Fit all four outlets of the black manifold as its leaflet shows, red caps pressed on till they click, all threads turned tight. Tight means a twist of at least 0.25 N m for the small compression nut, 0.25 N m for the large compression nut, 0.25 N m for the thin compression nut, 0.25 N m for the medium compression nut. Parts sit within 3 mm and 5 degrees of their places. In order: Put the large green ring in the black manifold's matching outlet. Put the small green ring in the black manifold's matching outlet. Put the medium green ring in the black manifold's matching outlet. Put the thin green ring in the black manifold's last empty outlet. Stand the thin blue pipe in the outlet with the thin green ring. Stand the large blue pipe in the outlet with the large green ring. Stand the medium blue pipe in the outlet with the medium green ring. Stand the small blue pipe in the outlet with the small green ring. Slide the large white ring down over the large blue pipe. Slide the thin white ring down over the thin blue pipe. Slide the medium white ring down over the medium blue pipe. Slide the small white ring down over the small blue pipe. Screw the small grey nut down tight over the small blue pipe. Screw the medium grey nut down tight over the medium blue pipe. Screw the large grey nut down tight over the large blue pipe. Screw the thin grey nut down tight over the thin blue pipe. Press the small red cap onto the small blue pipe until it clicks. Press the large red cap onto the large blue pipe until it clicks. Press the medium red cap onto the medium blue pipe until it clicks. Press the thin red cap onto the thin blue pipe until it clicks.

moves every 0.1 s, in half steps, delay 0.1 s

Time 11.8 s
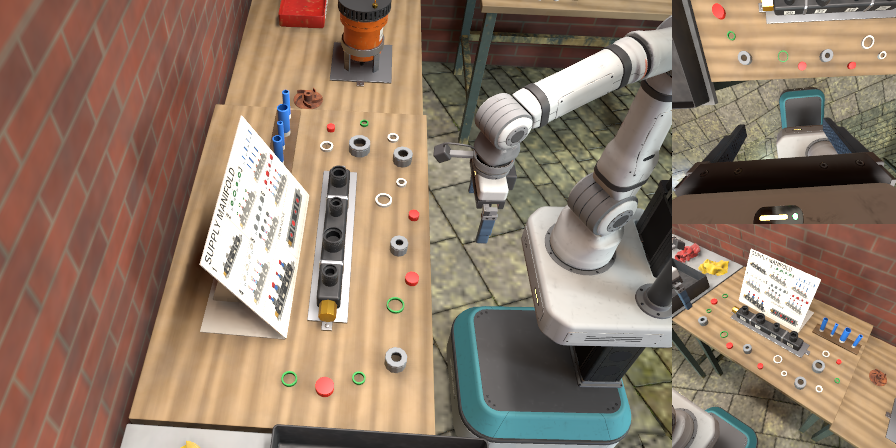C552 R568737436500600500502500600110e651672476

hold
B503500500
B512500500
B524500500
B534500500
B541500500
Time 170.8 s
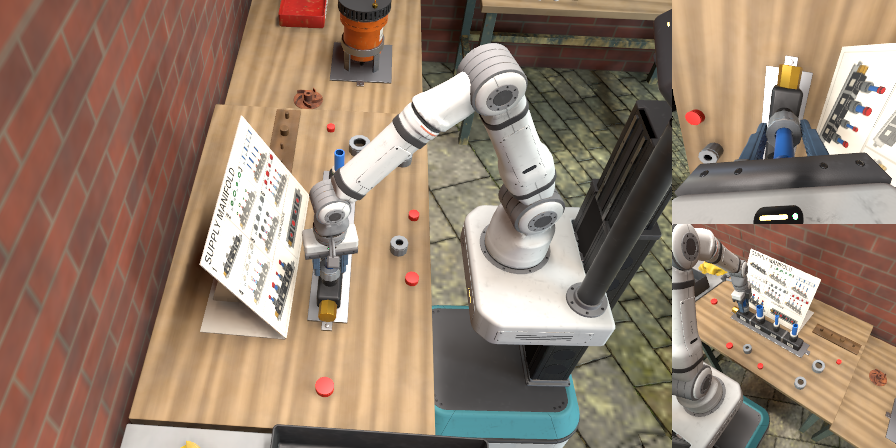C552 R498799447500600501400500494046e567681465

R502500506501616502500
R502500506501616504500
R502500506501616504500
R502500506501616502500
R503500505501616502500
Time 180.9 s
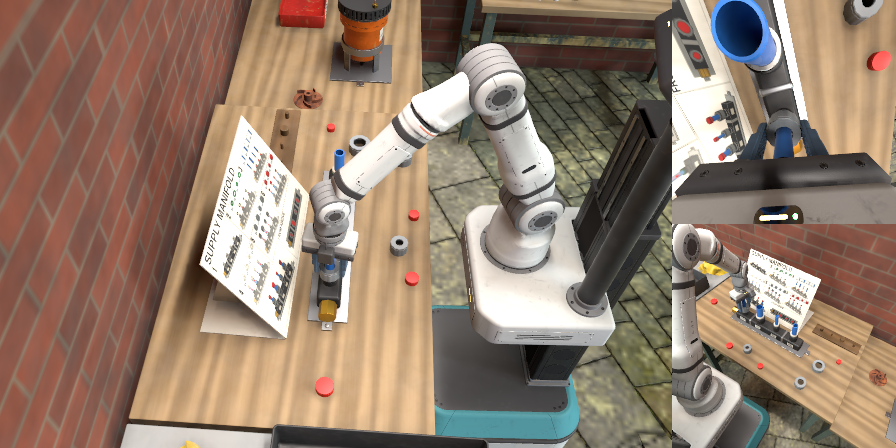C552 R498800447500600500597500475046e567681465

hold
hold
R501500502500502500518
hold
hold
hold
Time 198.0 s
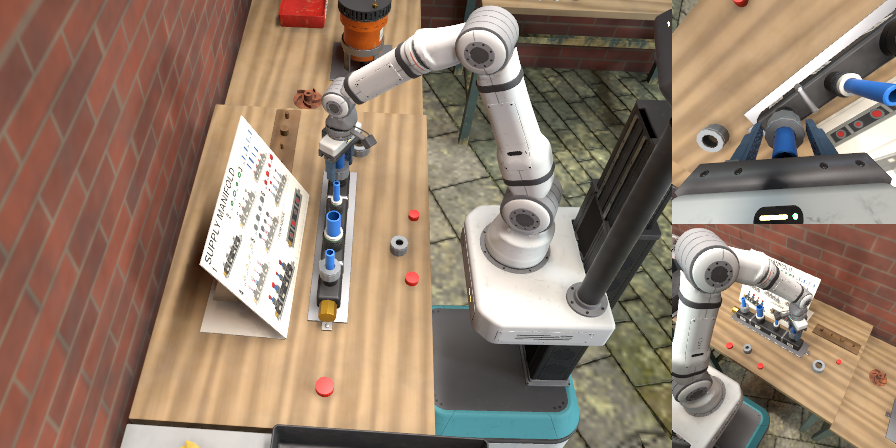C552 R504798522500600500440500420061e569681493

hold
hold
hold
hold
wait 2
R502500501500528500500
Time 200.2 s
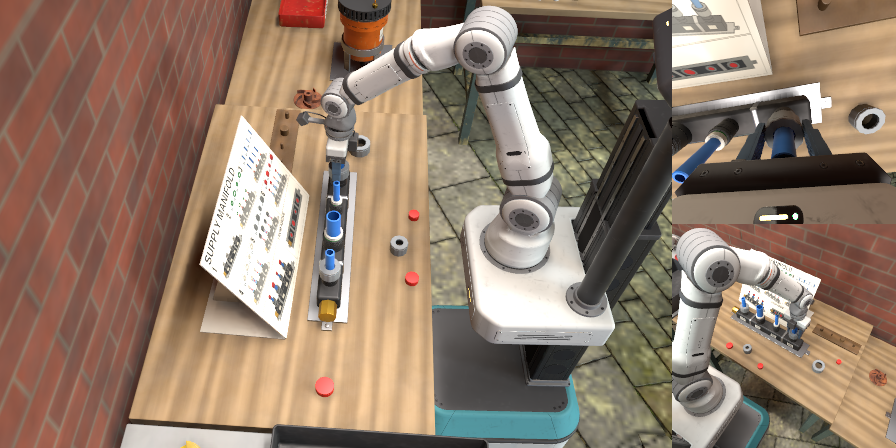C552 R503798522499600500525500597051e569681493

R508500498499616498500
R507500496498616501500
R507500496498616501500
R507500496498618501500
R505500497498618501500
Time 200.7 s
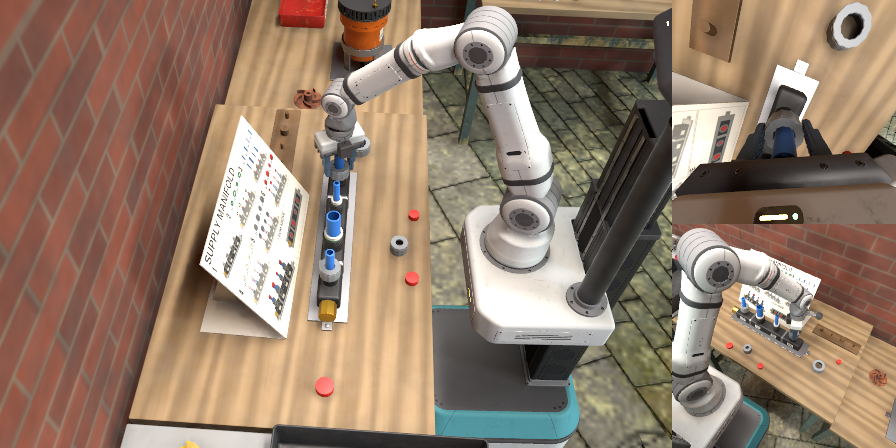C552 R503799523499600501596500528051e569681493

R505500495498616501500
R505500495498616501500
R503500495498616501500
R503500495498616501500
R501500498501616502500
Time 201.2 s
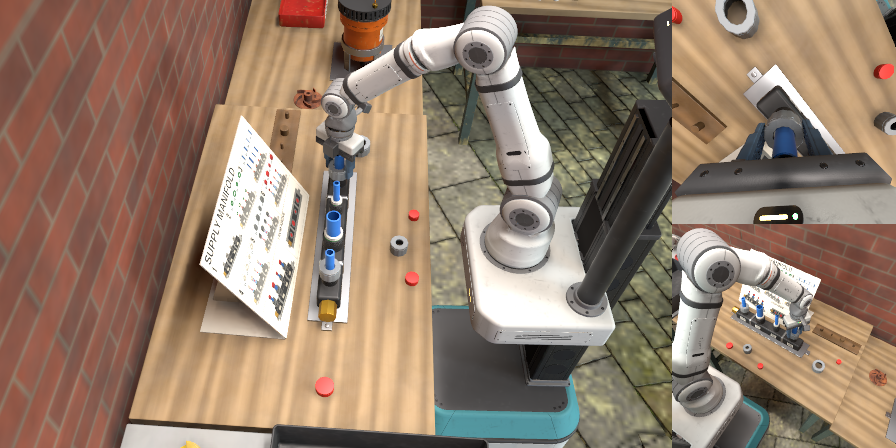C552 R503799522500600500572500430051e569681493

R501500498501618502500
R501500498501616502500
R501500498500586500500
R502500499500542500500
hold
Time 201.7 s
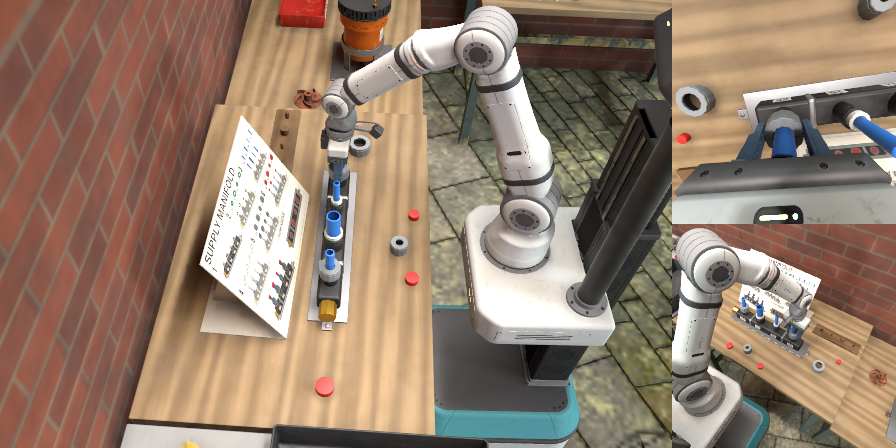C552 R504799522500600500483500401051e569681493

hold
R502498499500500500510
hold
hold
hold
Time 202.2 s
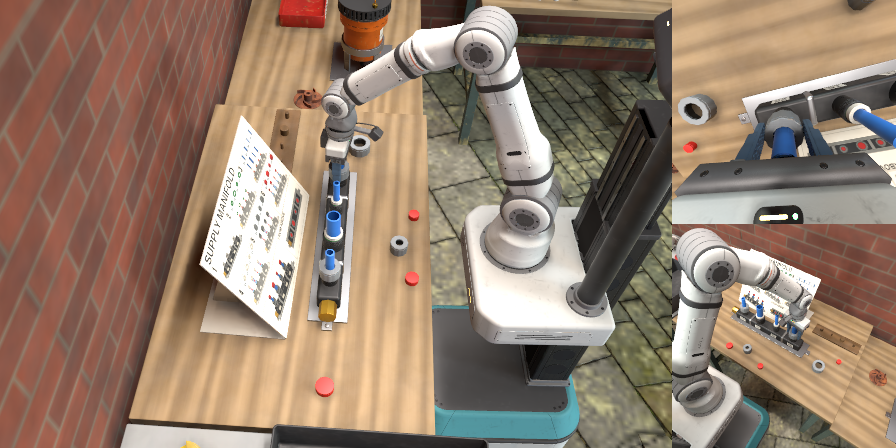C552 R504799522500600500478500403057e569681493

hold
R500500500500470500500
R500500500500426500500
R500500500500396500500
R500500500500386500500
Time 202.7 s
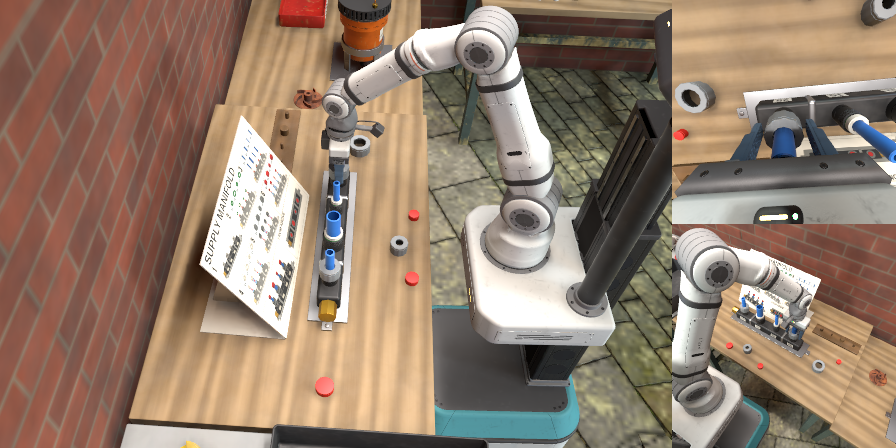C552 R504799522500600500502500400061e569681493

R500500500500384500500
R500500500500384500500
R500500500500386500500
R500500500500386500500
R500500500500384500500
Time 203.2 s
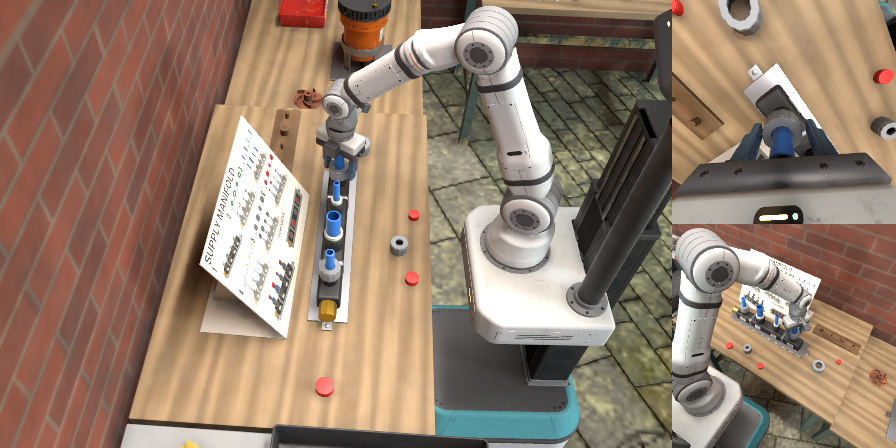C552 R504799522500600500587500451061e569681493

R500498500500384500500
R500498500500386500500
R500500500500386500500
R500500500500384500500
R500500500502384499500
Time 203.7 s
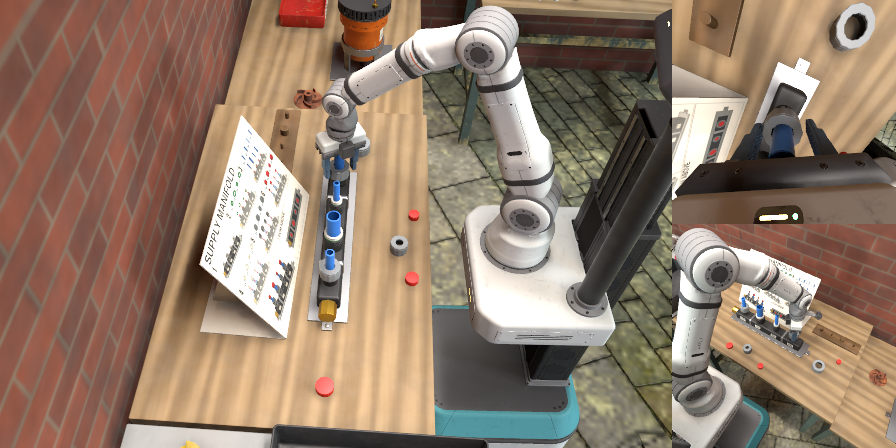C552 R504799522500600500586501551061e569681493

R500500500502386499500
R500500500500386500500
R501500502500384500500
R501498502500384500500
R500498500500384500500
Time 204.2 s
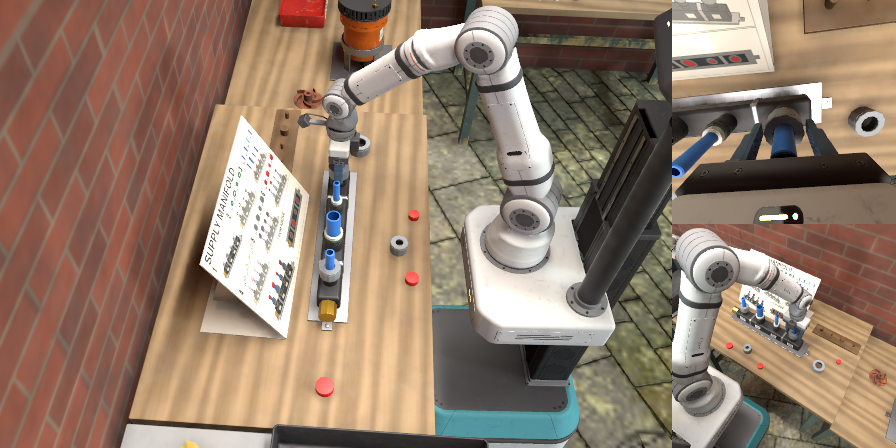C552 R504799522499600500498500600061e569681493

R500500500502386499500
R500500500502386499500
R499500498500384500500
R500500500500384500500
R500500500500386500500
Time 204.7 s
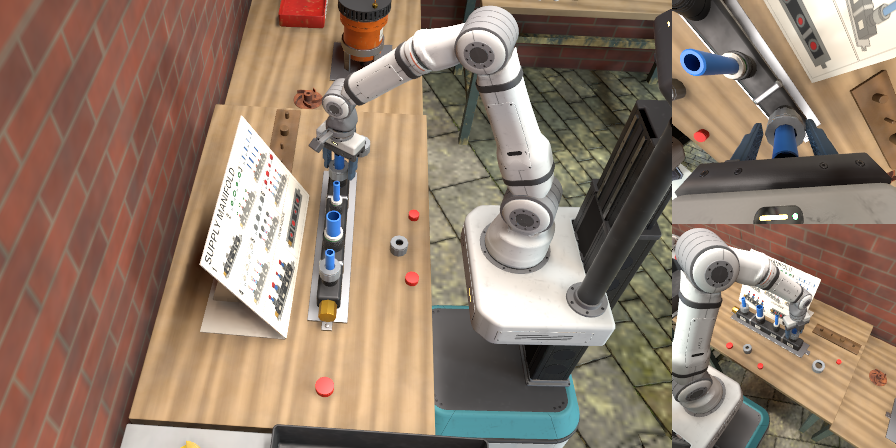C552 R504799522499600500412500548061e569681493

R500500500502386499500
R500500500502384499500
R502500499500384500500
R500498500500386500500
R500498500500414500500
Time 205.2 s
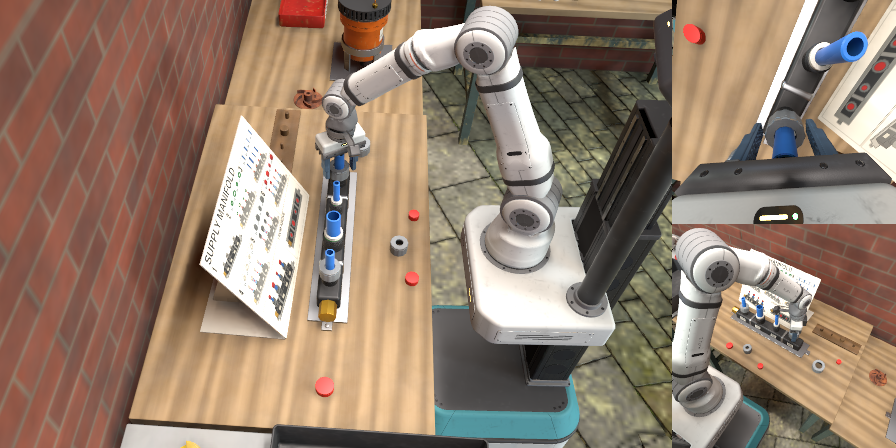C552 R504799522500600500415500448061e569681493

R500500500500458500500
hold
hold
R500498500500502500485
hold
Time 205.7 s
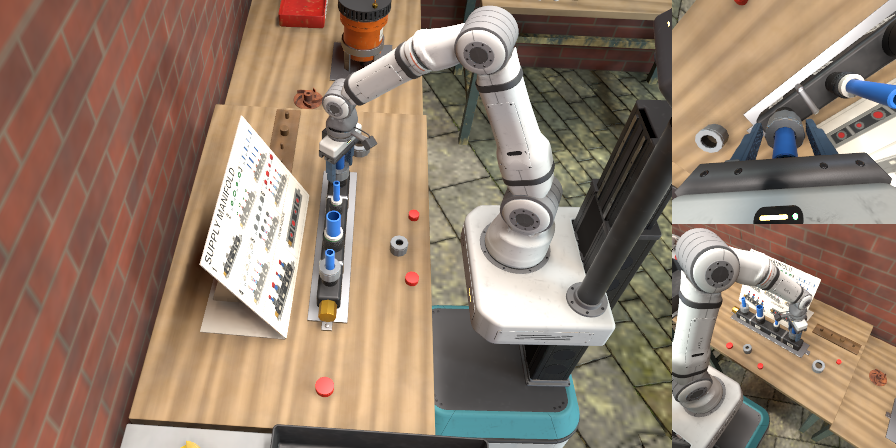C552 R504799522500600500441500419061e569681493

hold
hold
hold
R501500502500528500500
R501500502500574500500
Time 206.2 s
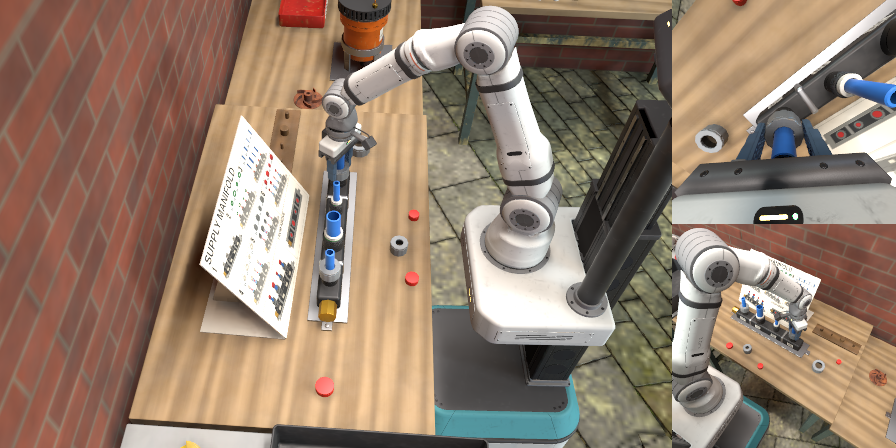C552 R504799522499600500440500420051e569681493

R501500502500606500500
R502500501500616500500
R503500503500616500500
R503500503500616500500
R505500503500616500500
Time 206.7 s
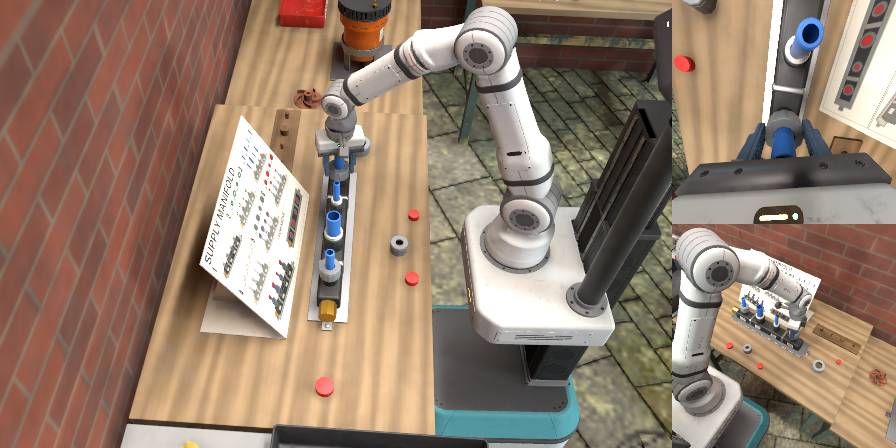C552 R503799522500600500400500493051e569681493

R505500503500618500500
R505500503500618500500
R507500502500616500500
R507500502500616500500
R509500502500618500500
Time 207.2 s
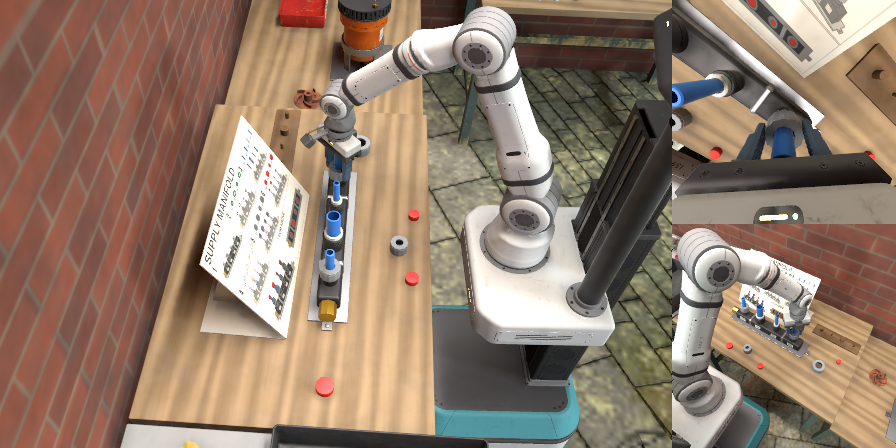C552 R503799522500600500444500583051e569681493

R508500500500618500500
R508500500500616500500
R508500498500616500500
R508500498499616498500
R508500498498616499500
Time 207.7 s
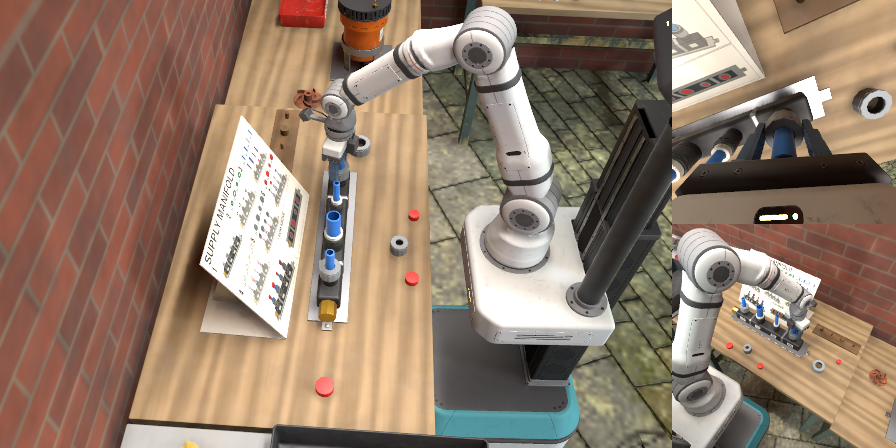C552 R503799522499600500543500590051e569681493

R507500496498618501500
R507500496498618501500
R505500497498616501500
R505500497498616499500
R505500497498616501500
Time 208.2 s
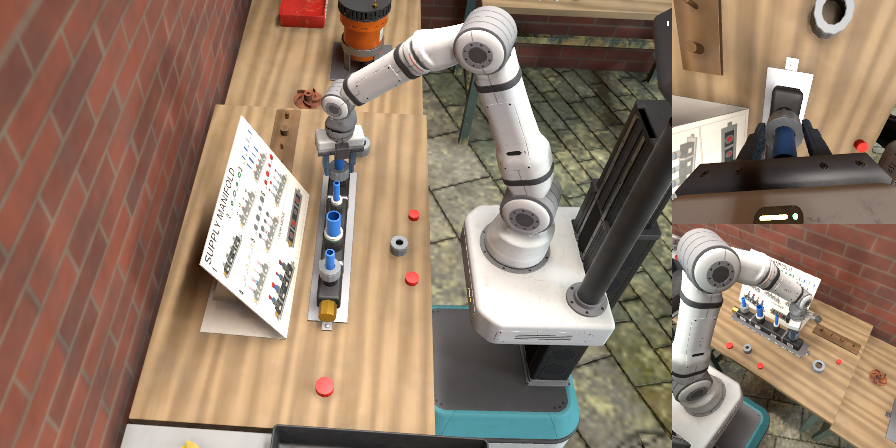C552 R503799523499600501600501507051e569681493

R505500497498618501500
R503500497498618501500
R503500497500616500500
R503500497500616500500
R503500497500616500500
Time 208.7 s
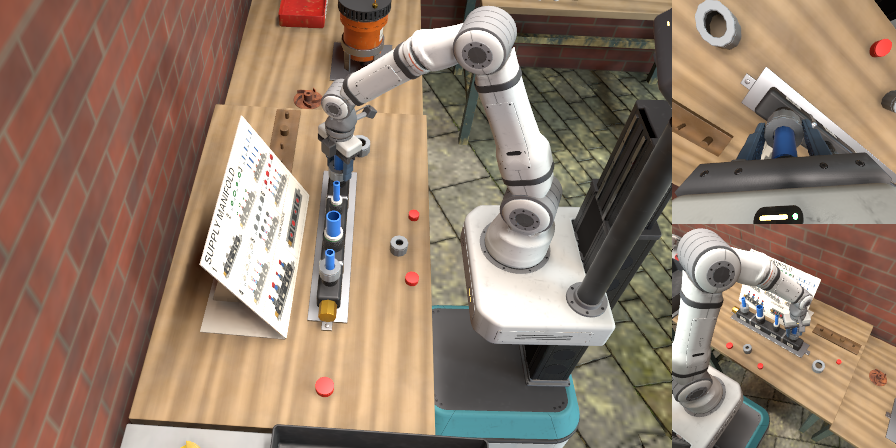C552 R503799522500600500556500417051e569681493

R501500498500616500500
R502500499500588500500
R502500499500544500500
hold
hold
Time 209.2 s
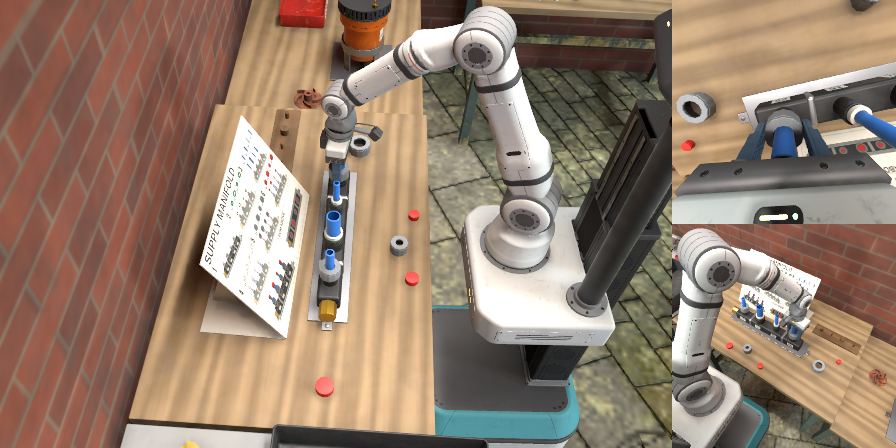C552 R503799522500600500479500402051e569681493

R502500499500500500510
hold
hold
hold
hold
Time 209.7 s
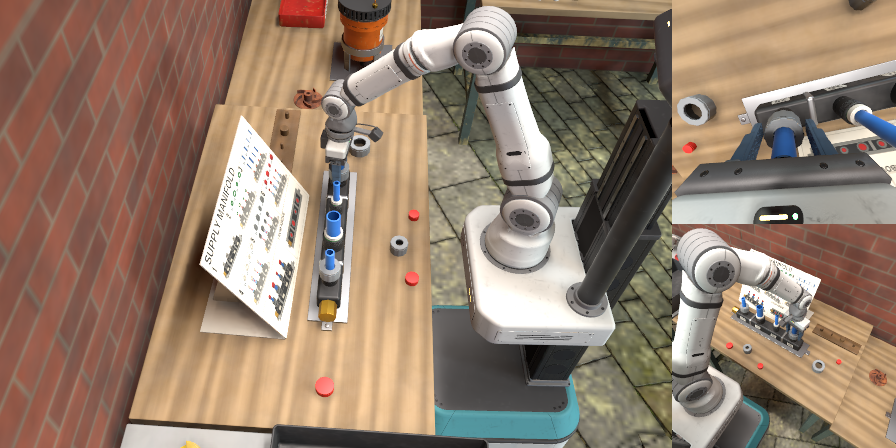C552 R504799522500600500478500402061e569681493

R500500500500470500500
R500500500500426500500
R500500500500396500500
R500500500500388500500
R500498500500386500500
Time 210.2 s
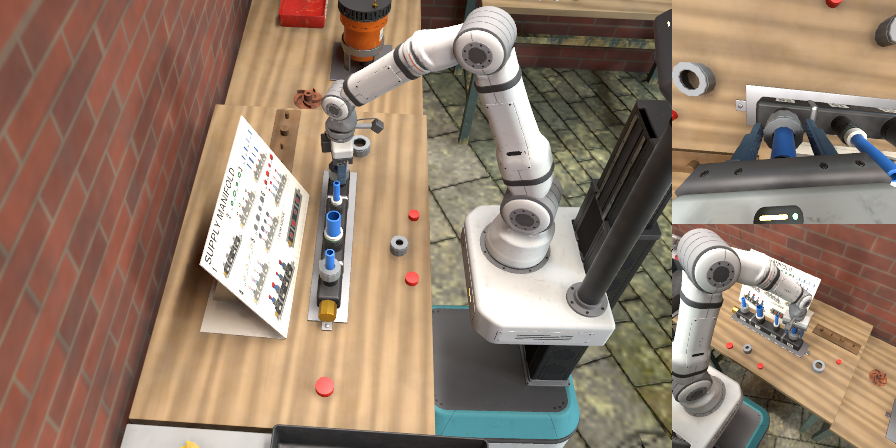C552 R504800522500600500522500402061e569681493

R500498500500386500500
R500500500500386500500
R500500500500386500500
R500500500500386500500
R500500500500386500500
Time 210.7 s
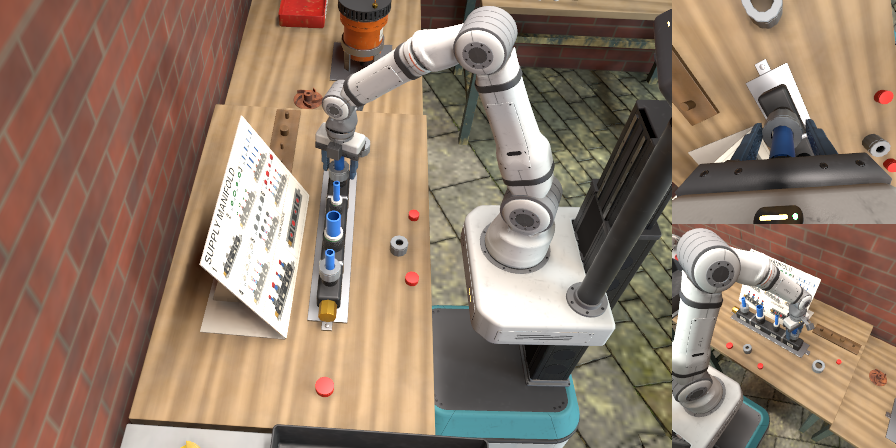C552 R504799522500600500595500470061e569681493

R500500500500386500500
R500500500499386498500
R500498500499386498500
R500500500500386500500
R502500499500386500500
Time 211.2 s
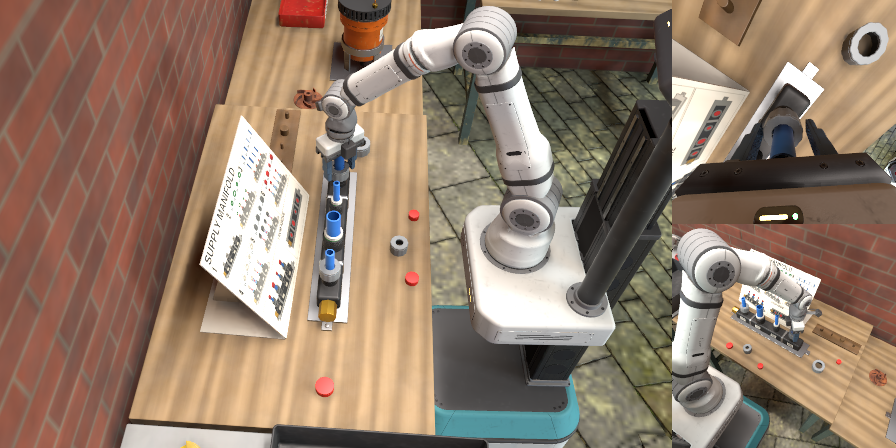C552 R504799522500600500575500567061e569681493

R502500499500386500500
R500498500500386500500
R500500500500386500500
R500500500500386500500
R500500500500388500500
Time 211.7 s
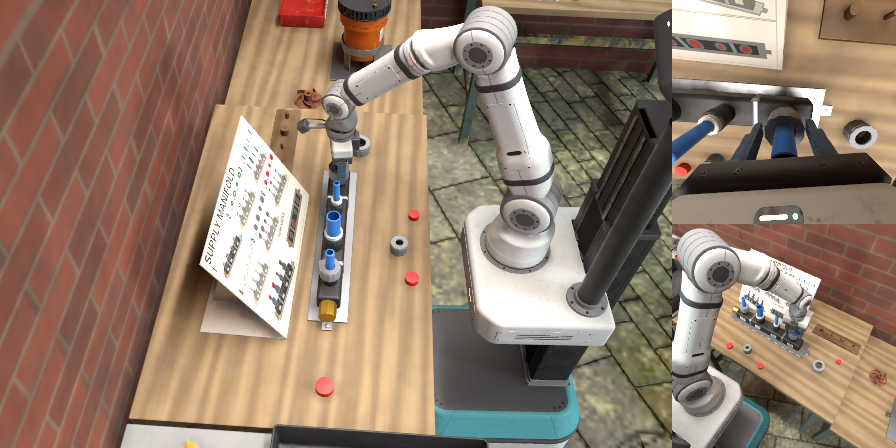C552 R504799522500600500480500598061e569681493

R500500500500416500500
R500500500500460500500
hold
hold
R500498500500500500486
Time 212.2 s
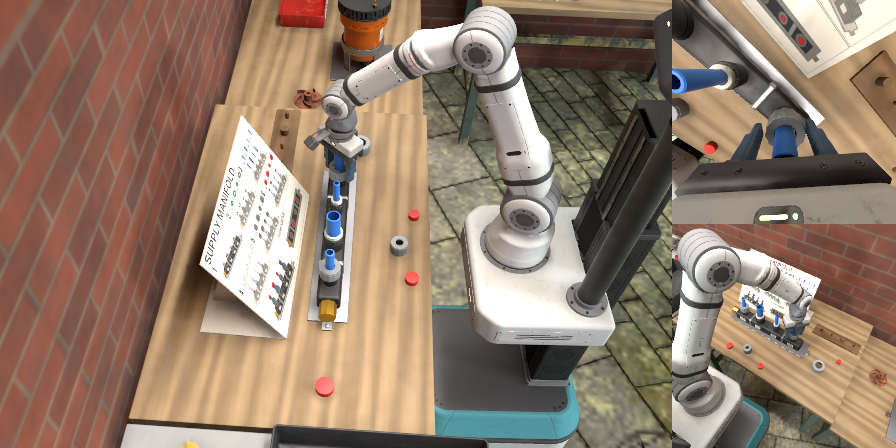C552 R504800522500600500429500571061e569681493

hold
hold
hold
hold
hold
R503500497500510500495
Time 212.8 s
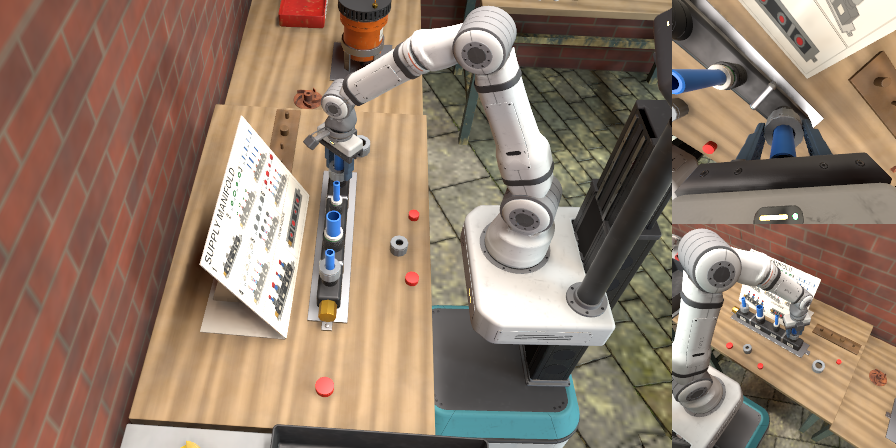C552 R503799522500600500429500570051e569681493

R503500497500548500500
R503500497500588500500
R504500499500608500500
R504500499500612500500
R504500499500612500500
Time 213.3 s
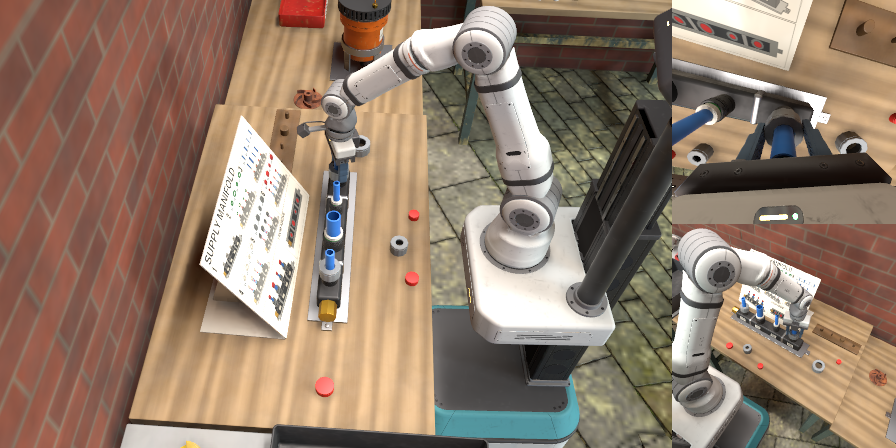C552 R503799522500600500483500599051e569681493

R504500499500612500500
R504500499500612500500
R504500499500612500500
R504500499500612500500
R504500499500612500500
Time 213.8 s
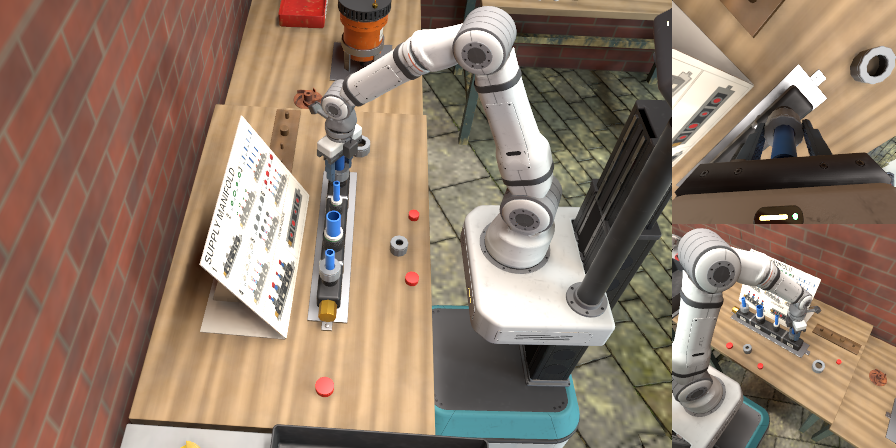C552 R503800522500600500574500567051e569681493

R504500501500612500500
R504500501500608500500
R504500501500594500500
R504500501500578500500
R504500501500570500500
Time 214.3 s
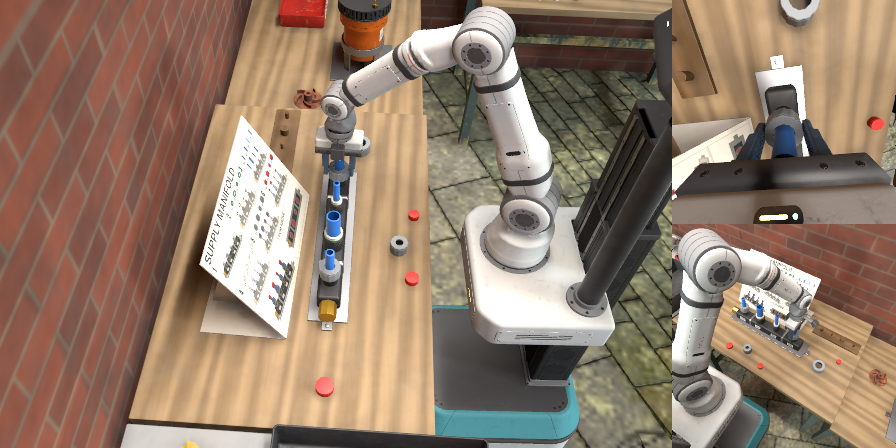C552 R503800522500600500598500482051e568682493

R504500501500570500500
R504500501500570500500
R506500500500570500500
R500500500500494500500
hold
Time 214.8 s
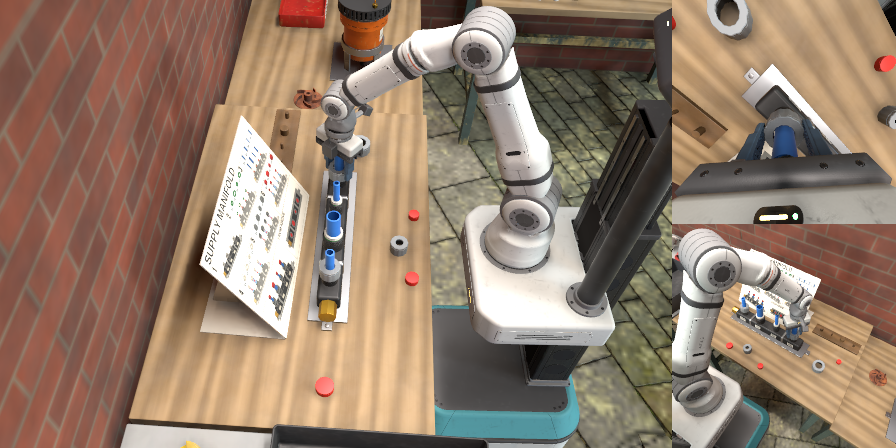C552 R503800522500600500574500432051e568682493

hold
hold
hold
R499500498500514500500
R499500498500524500500
R499500498500518500500
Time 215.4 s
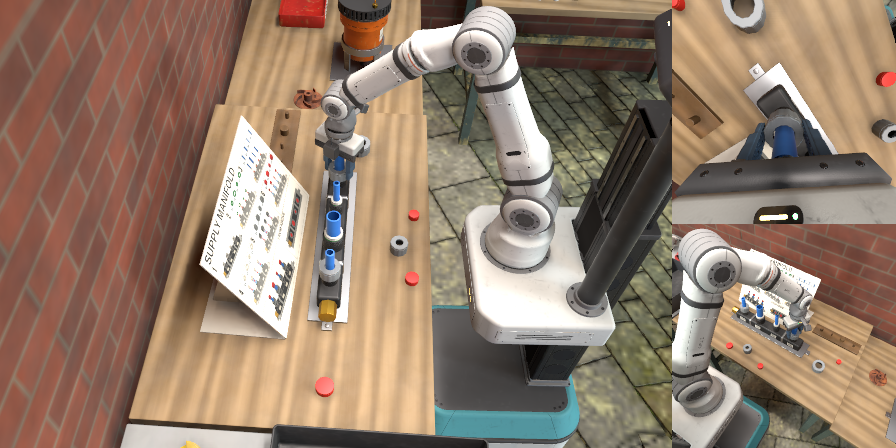C552 R503800522500600500582500443051e568682493

hold
hold
R500500500500514500500
R500500500500524500500
R500500500500520500500
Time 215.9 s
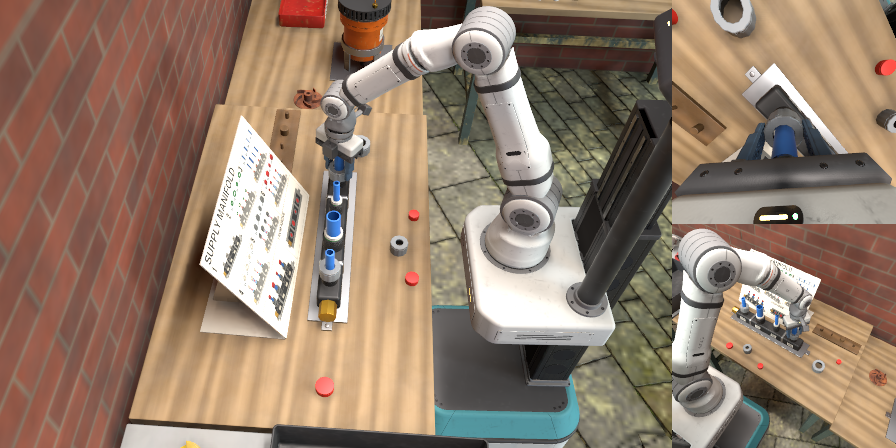C552 R503800522500600500576500435051e568682493

hold
hold
R502500499500504500520
hold
hold
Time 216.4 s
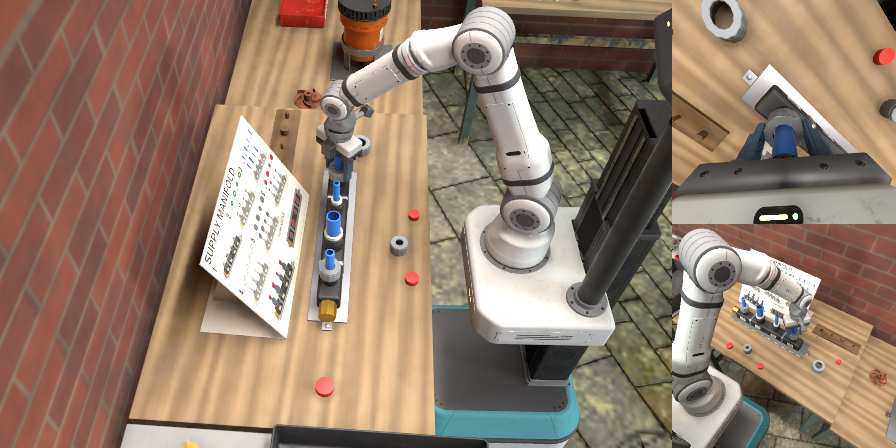C552 R503800522500600500571500429051e568682493

hold
hold
hold
R500496500
R500484500
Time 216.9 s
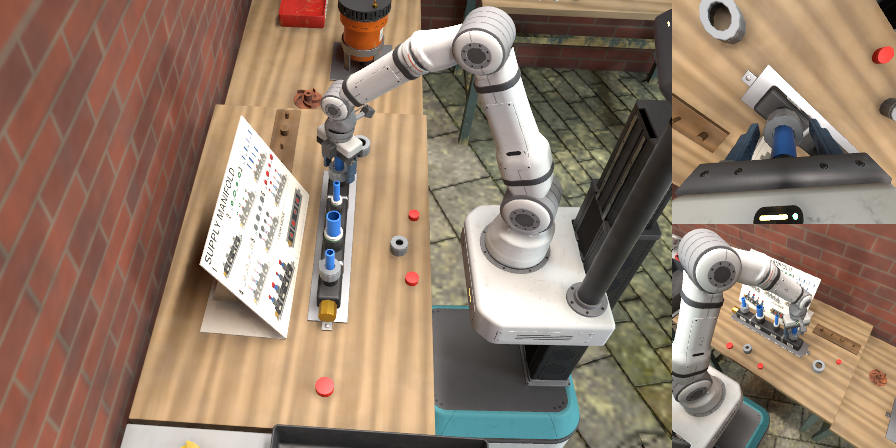C552 R503800522500600500570500428071e568682493

R500470500500498500500
R500450500500490500500
R499434502500482500500
R501424502500474500500
R502426506500470500500
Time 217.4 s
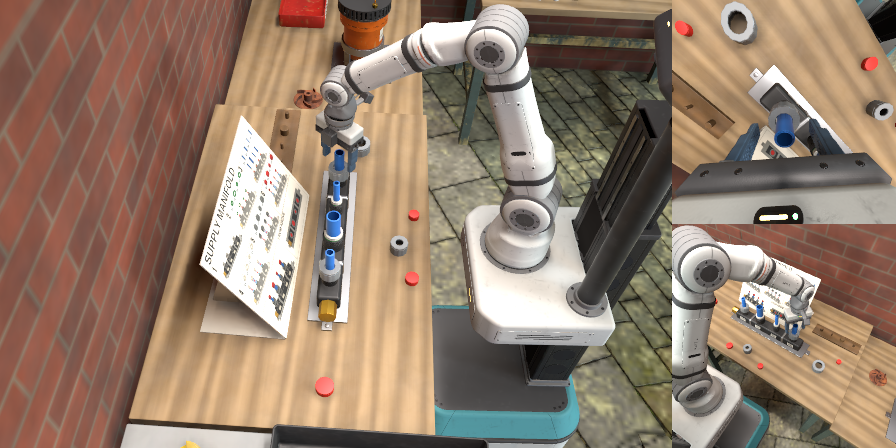C552 R503788522500600500576500435071e573679491

R511456534500468500500
R523494566500466500500
R530528583500466500500
R532546583500468500500
R532558583499468498500
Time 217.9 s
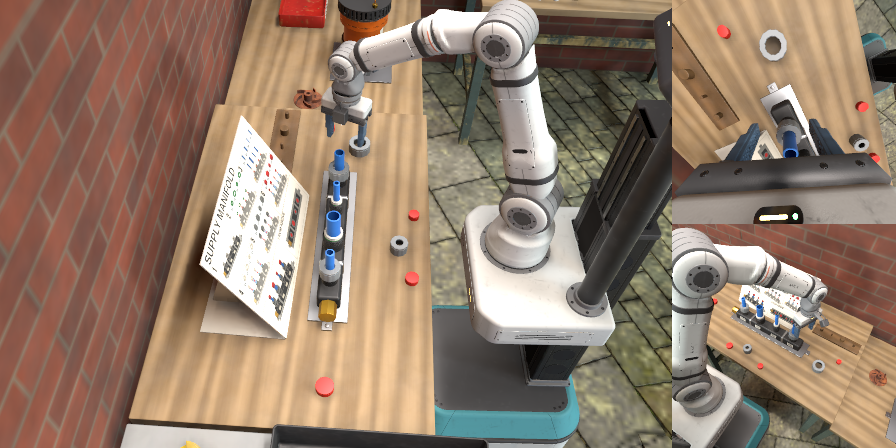C552 R508784536499600500592501460071e577678493

R530560583500466500500
R529560581502466499500
R530558577502468499500
R526556568500468500500
R520550555500468500500
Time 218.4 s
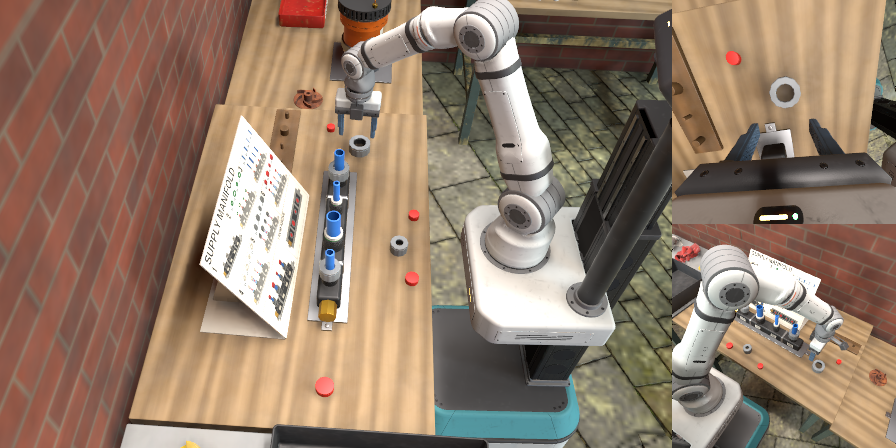C552 R516799557500600499599500489071e572684507

R513538534502470499500
R506528517502476499500
R502514506500486500500
hold
hold
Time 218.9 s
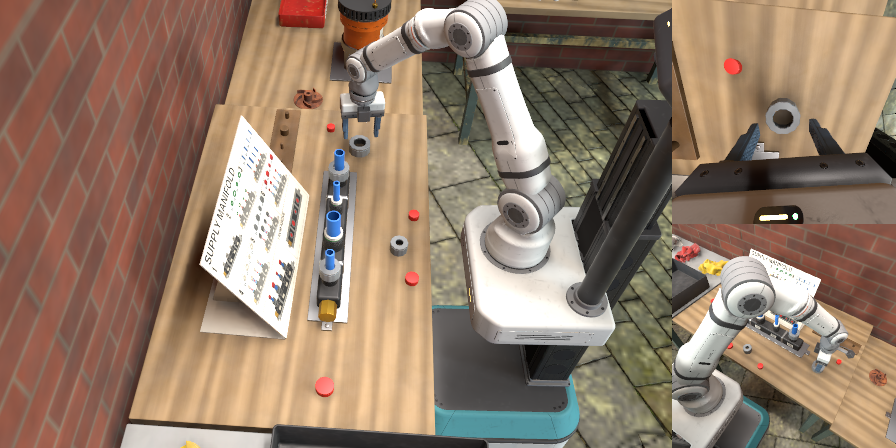C552 R518807564500600499599500510071e569689515

hold
hold
R500518500
R500534500
R500542500
R500540500
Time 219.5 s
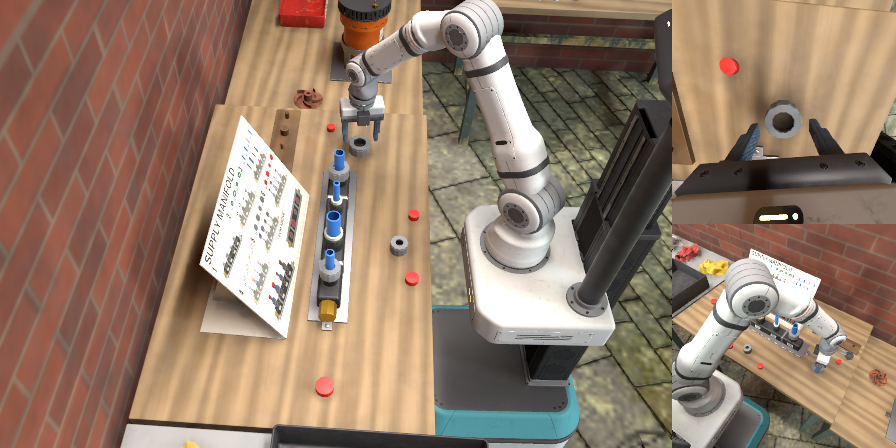C552 R518812564500600499600500510071e567690516

R500534500
R500526500
R500514500
hold
hold
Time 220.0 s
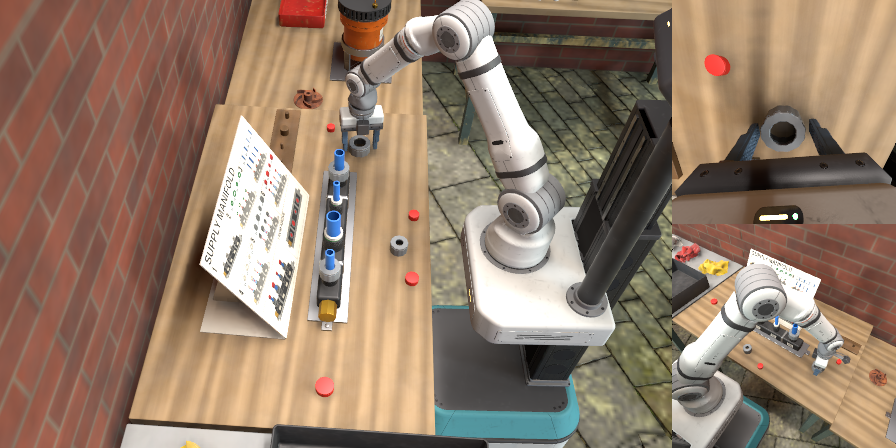C552 R518819564500600500600500510071e564693519

hold
hold
R500498500500500500482
hold
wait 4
R500488500500494500494
